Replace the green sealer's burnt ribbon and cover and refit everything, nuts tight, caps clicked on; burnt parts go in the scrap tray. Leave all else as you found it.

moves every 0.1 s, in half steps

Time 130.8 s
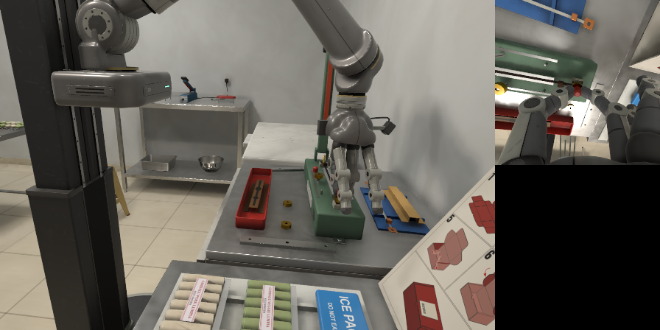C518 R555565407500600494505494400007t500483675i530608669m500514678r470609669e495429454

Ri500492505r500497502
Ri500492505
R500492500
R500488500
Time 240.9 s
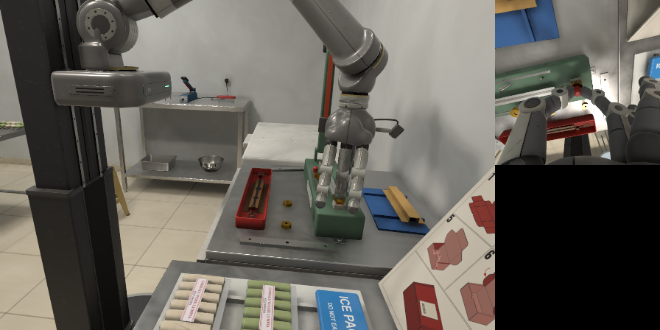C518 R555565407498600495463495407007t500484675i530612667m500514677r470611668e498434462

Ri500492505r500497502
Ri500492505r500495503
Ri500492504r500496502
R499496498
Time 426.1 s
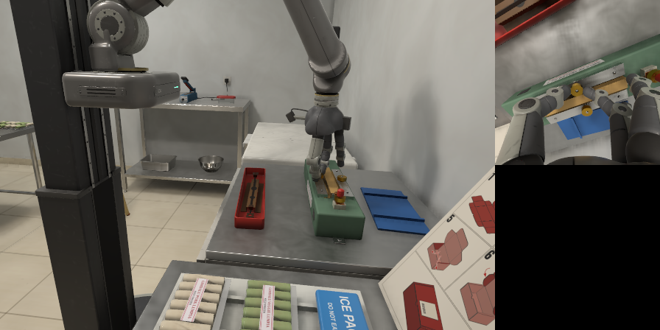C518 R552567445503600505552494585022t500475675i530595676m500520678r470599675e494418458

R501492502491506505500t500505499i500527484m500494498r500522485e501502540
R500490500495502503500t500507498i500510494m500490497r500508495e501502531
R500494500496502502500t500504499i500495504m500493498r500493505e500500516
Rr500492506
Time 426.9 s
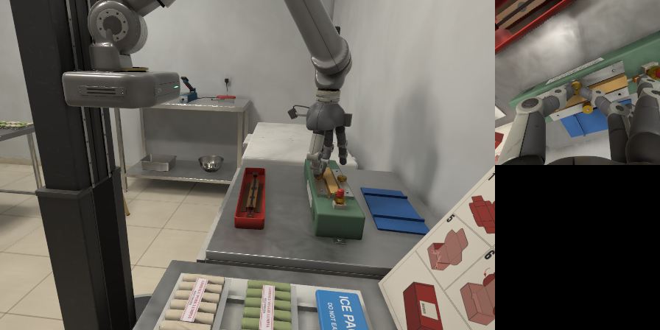C518 R552566445500600500556500583008t500482674i530609669m500513676r470605671e494418465

R499506498500508500500r500492504
R499506498500546500500i500497502r500493504
R499506498501588502500i500496502r500494503
R499506498501608502500
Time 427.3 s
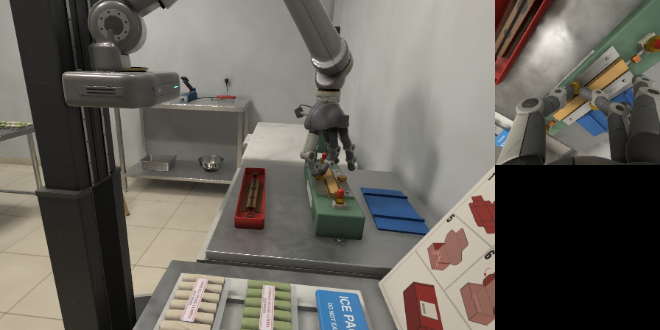C518 R552566445500600501586499551008t500482674i530602674m500513675r470596676e495420468

R499506498500612500500i500498501e507520555
R497506499498612501500i500498501
R497506499499610503500i500498501r500499500
R497506499500610500500
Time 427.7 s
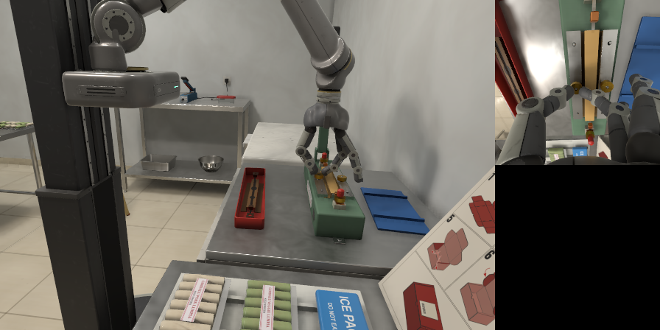C518 R552566444500600500595500469008t500482674i530599675m500513675r470594676e496424480

R497506499500610500500i500498501e504530554
R498506501500612500500
R498506501500612500500
R498506501500610500500i500499500
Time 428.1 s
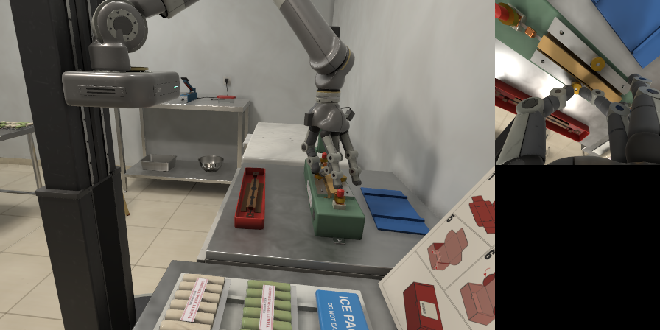C518 R552566444500600500549500413008t500482674i530598675m500513675r470594676e496430491

R499506503501610502500e503544553
R499506503500610500500i500499500
R499506503500610500500i500497501
R502506504500612500500
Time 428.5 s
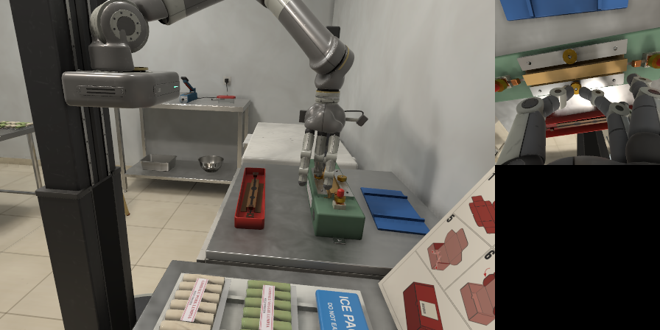C518 R551566444500600500458500409008t500482674i530595676m500513675r470594676e496438501

R502506504500612500500e500554546
R502506504500610500500
R502506504500610500500
R504506503499608498500
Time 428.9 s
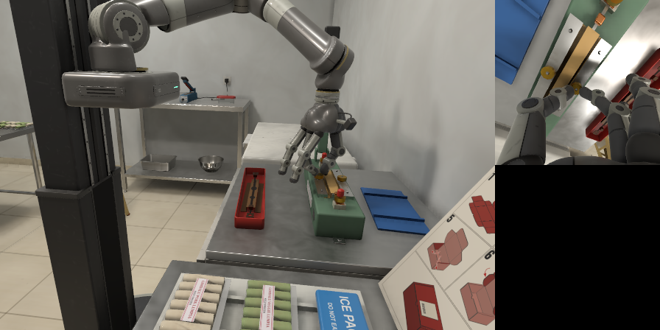C518 R551566444500600500404500471008t500482674i530594676m500513676r470594676e496449510

R504508503499606498500e497556533
R502508504502606499500e498558530
R505506504502606499500
R504506503500606500500
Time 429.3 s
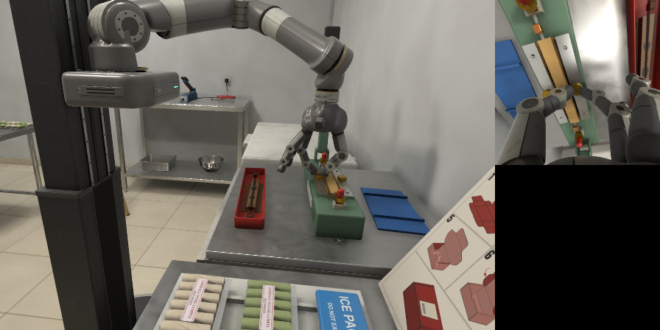C518 R551566445500600500413500550009t500482674i530594676m500514676r470594676e495460517

R504506503500604500500
R505502502500572500500t500499500i500505498m500498500r500505498
R505492502499528498500t500498502i500529482m500505503r500528482
R504492500501474497500t500498501i500528482m500501501r500528482
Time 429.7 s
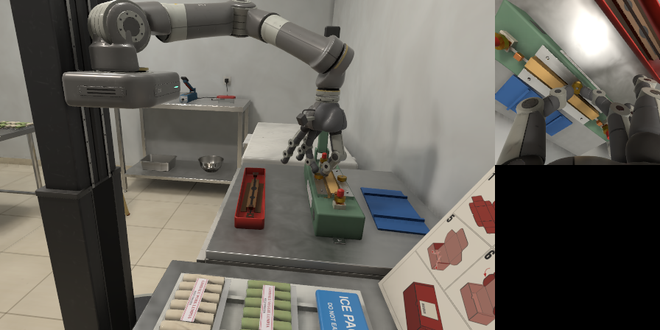C518 R552565445500600500439500579012t500481675i530612667m500516677r470611667e494466520

R500494500500424500500t500503500i500514490m500495499r500515490
R497498499500400500500t500505498i500498501m500492497r500495504e502456483
R499500498500396500500t500500501i500505496m500502501r500505496
R499500498500394500500i500507495
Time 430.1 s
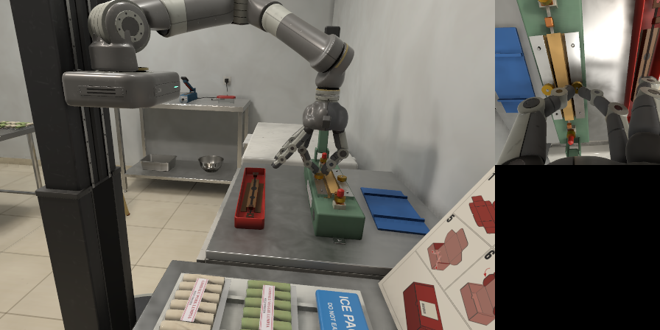C518 R551565445500600500401500516007t500483675i530617664m500513677r470620661e495457516

R502498499500394500500m500506502
R502500499500394500500i500506495
R500500500500392500500e501454468
R500500500500390500500
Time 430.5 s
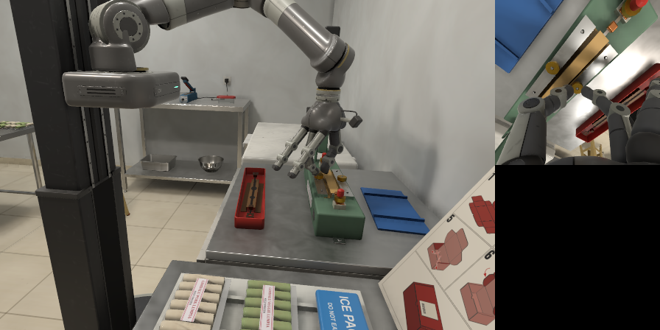C518 R551565445500600500422500437013t500481676i530624658m500517678r470625657e495445508

R500500500500390500500
R501498497500390500500
R499498498500388500500e499458460
R500500500500388500500
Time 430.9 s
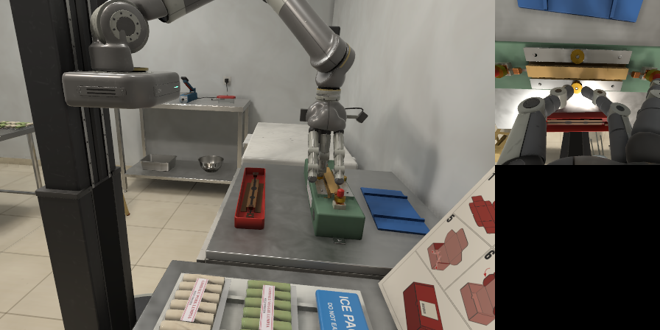C518 R552565444500600500497500400013t500481676i530625657m500517678r470625657e495435499

R500500500500390500500
R502500499500390500500
R500500500500390500500
R501500502500390500500e498472454
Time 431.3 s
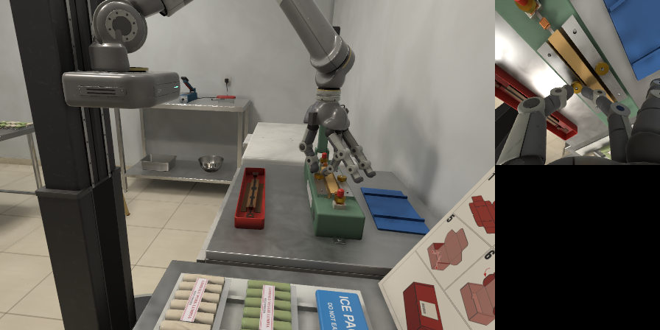C518 R552565444500600500574500432013t500481676i530625657m500517678r470625657e495427488

R500498500500390500500
R500498500500390500500
R498500501500390500500
R498500501500390500500
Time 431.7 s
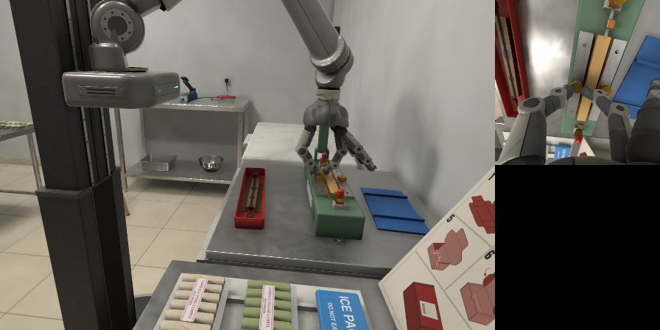C518 R552565445500600500599500512013t500481676i530625657m500517678r470625657e494421476

R500500500500390500500e499486455
R500500500500390500500
R500500500500390500500
R498500501500390500500
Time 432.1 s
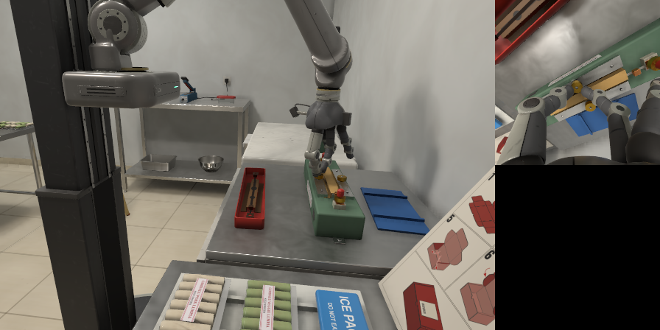C518 R552565445501600500565500576013t500481676i530625657m500517678r470625657e494418465

R498500501500392500500
R500500500500392500500e496496459
R499500498500390500500
R498500501500412500500
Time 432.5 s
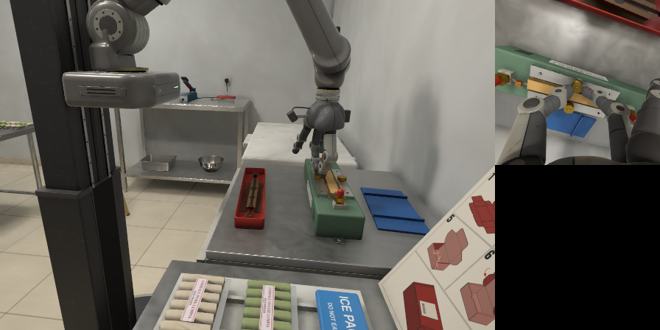C518 R552565445500600500477500597013t500481676i530625657m500517678r470625657e493417455

R500500500500456500500
R500500500
hold
hold
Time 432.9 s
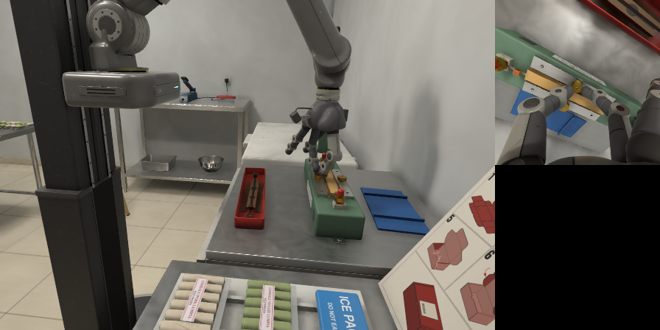C518 R552565445500600500466500594013t500481676i530625657m500517678r470625657e492417453

R499508498
R499514498500508500500
R500512500500548500500
R500506500500590500500
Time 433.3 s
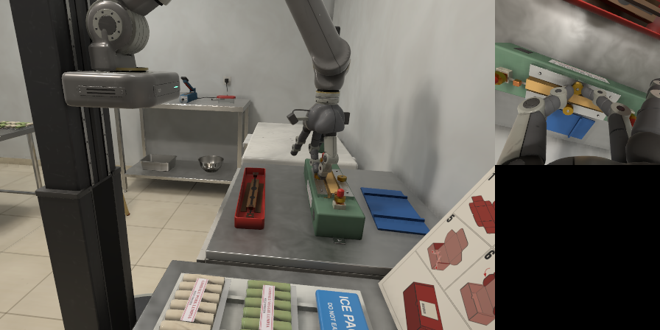C518 R552566445500600500481500598013t500481676i530625657m500517678r470625657e493418454

R501504502500608500500e507508551
R501504502501614502500
R500504500501614502500
R500504500500612500500
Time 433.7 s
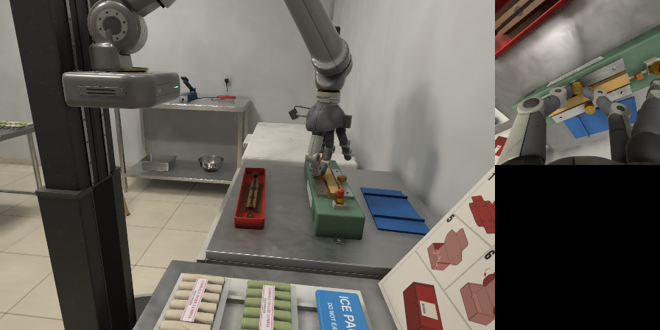C518 R552566445500600501569500573014t500480676i530625657m500518678r470625657e494419464

R500504500500612500500e505516556
R500504500500612500500
R501504502500612500500t500500499
R500504500500614500500
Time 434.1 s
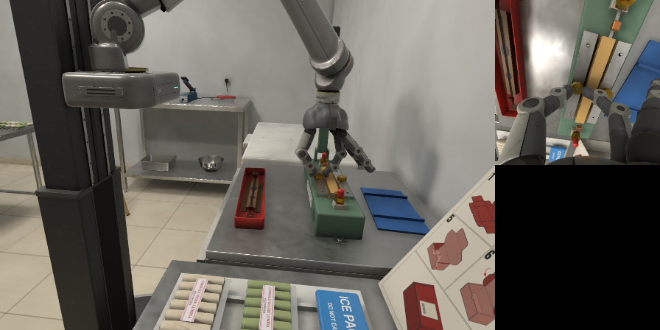C518 R552566444500600500600500496014t500480676i530625657m500518678r470625657e495422476

R502504499500614500500m500499501
R501504502500612500500t500501500
R501504502500612500500m500498500e504532559
R501504502500612500500t500502500
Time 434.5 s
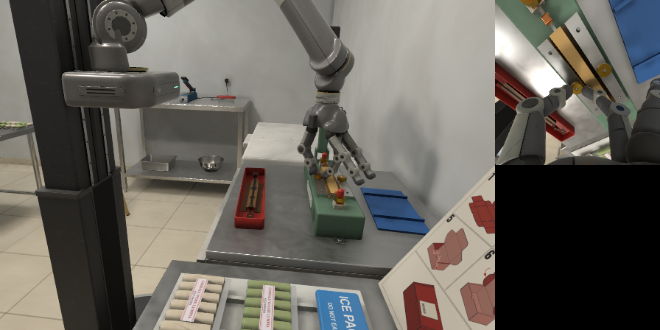C518 R551566444500600500562500421015t500479676i530625657m500518679r470625657e496428487

R501504502500612500500
R501504502500612500500t500503500
R501504502500612500500e500546555
R503504501500614500500
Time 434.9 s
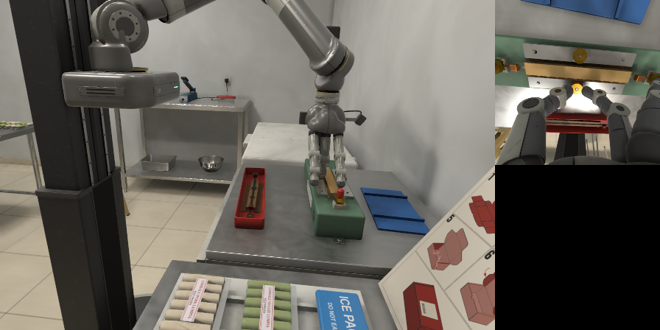C518 R551566445500600500481500402015t500480676i530625657m500518679r470625657e496436498

R503504501500612500500
R502504499500612500500t500503500m500497499
R502504499500610500500
R502504499498608501500e498554542
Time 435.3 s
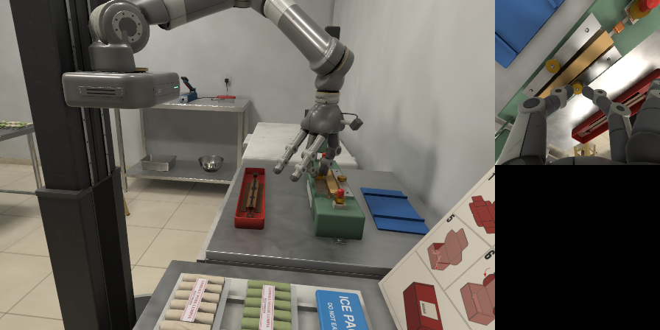C518 R551566445500600501414500449014t500481676i530625657m500518679r470625657e496445507

R502504499498608501500
R502504499500608500500t500502499m500496498
R499504498500606500500m500495498
R499504498500606500500e497556529
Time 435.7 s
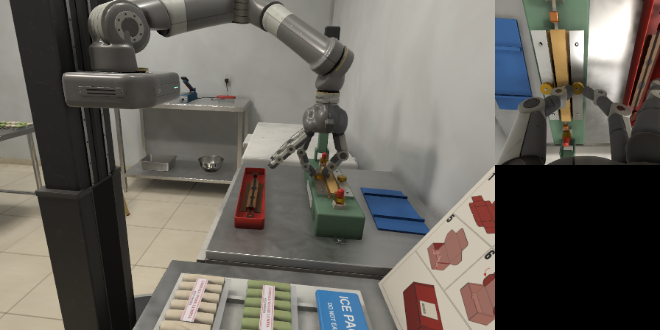C518 R551566445500600501404500528014t500481676i530625657m500518678r470625657e495456515

R499504498500608500500
R500504500498606501500t500501499
R500498500500578500500t500497499m500499498
R499490498500536500500t500500499m500496498
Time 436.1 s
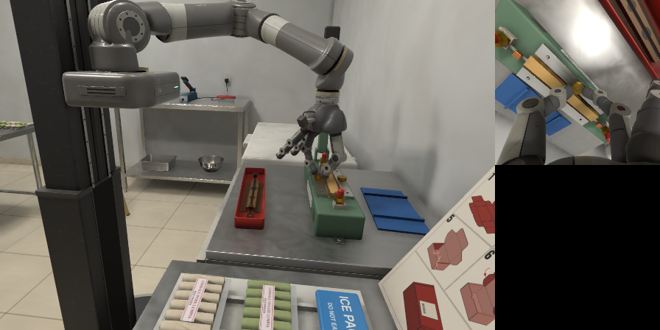C518 R551566445500600500441500581014t500480675i530625657m500517677r470625657e494466520

R499490498500480500500t500501500m500496499
R500494500500428500500t500502500i500499500r500499501
R500498500500400500500t500501501i500500499m500502502r500500501e505456479
R500498500500394500500t500502500i500499501m500499500r500499501
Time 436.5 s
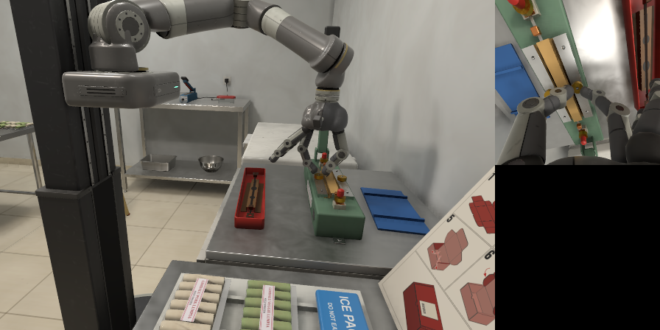C518 R551565445500600500412500547010t500481675i530623658m500515677r470625657e495460517

R500500500500394500500t500500501i500501499m500502501r500499500
R499500498500396500500t500499500r500500499
R501498497500394500500r500504496
R502498499500390500500r500503497e500454470
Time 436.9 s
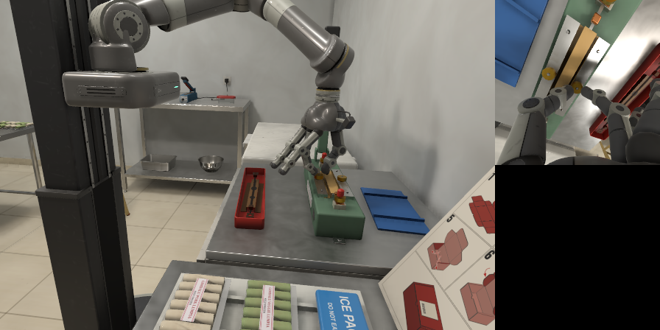C518 R552565444500600500410500457012t500481676i530624657m500516678r470621661e495448510

R500500500500390500500i500501500
R500500500500390500500
R500498500500390500500r500503497
R499500498500390500500r500503497
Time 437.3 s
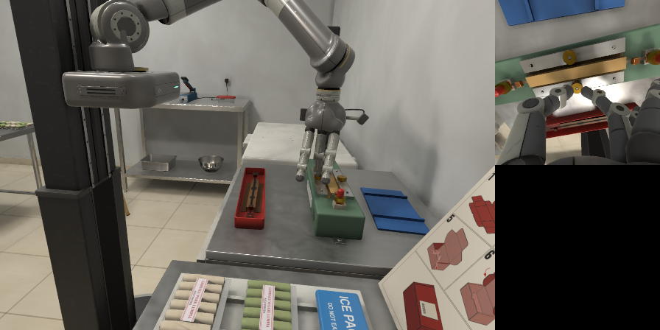C518 R552565444500600500463500407013t500481676i530625656m500517678r470619662e496438502

R500500500500390500500r500506495e500462457
R502500499500390500500r500507494
R500500500500390500500r500507493
R500498500500390500500r500503497
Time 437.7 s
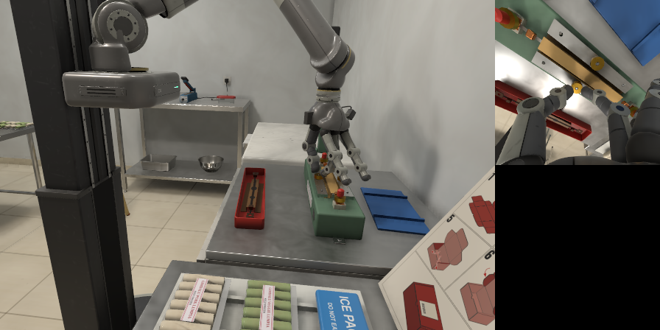C518 R552565444500600500555500417013t500481676i530625657m500517678r470623659e495429491

R500498500500390500500r500502498
R501500502500390500500e498474454
R501500502500390500500r500504496
R500500500500390500500
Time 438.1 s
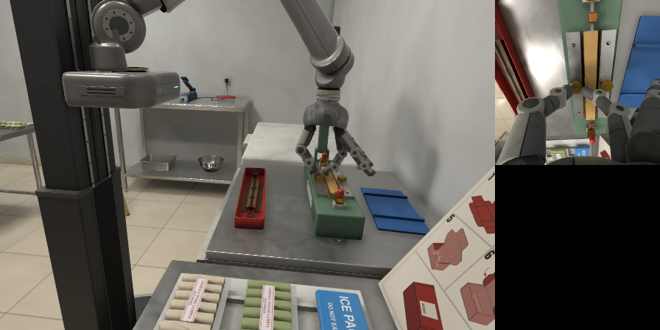C518 R552565445500600500599500487013t500481676i530625657m500517678r470622659e495423480

R499500498500390500500
R498500501500390500500r500504496e498486454
R498500501500390500500
R500500500500390500500
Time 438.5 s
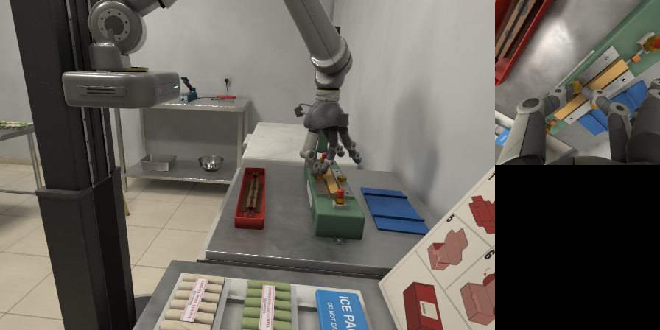C518 R552565445500600500574500567013t500481676i530625657m500517678r470622660e494419468

R500500500500390500500
R500500500500390500500e497494456
R498498501500390500500
R498498501500390500500
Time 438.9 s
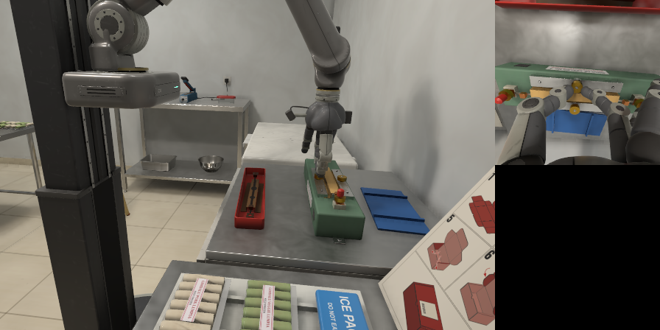C518 R552565445500600500498500600013t500481676i530625657m500517678r470622660e493417458

R499500498500408500500
R499502498500452500500
hold
hold
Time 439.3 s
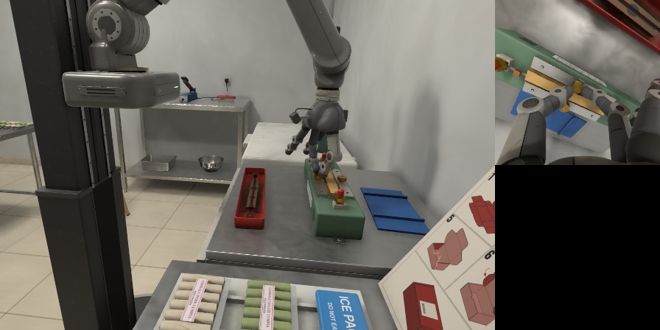C518 R552565445501600500466500594013t500481676i530625657m500517678r470622660e492417452

hold
R499508498
R500514500500508500500
R501510502500548500500
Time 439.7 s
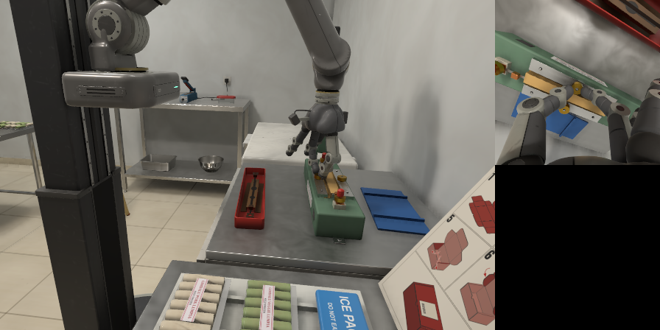C518 R551566445500600500469500595012t500480676i530625657m500516677r470622660e493417452

R502506499500590500500e509508543
R502506499500608500500m500501501
R502504499500612500500t500501500
R500504500501612502500
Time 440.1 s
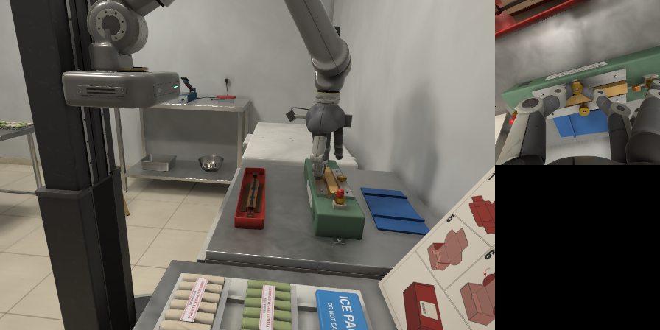C518 R552566445501600500542500591015t500480676i530625657m500518678r470622660e494419462

R500504500501612502500e506514554
R500504500500614500500m500499500
R500504500500614500500
R500504500500612500500m500498499
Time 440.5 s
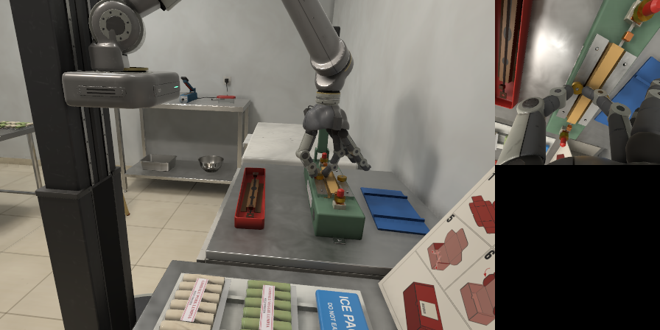C518 R552567444500600500599500517015t500480676i530625657m500518679r470622660e495421472

R501504502500612500500
R501504502500612500500e504526559
R500504500500614500500t500502501m500498500
R501502502500614500500m500497500
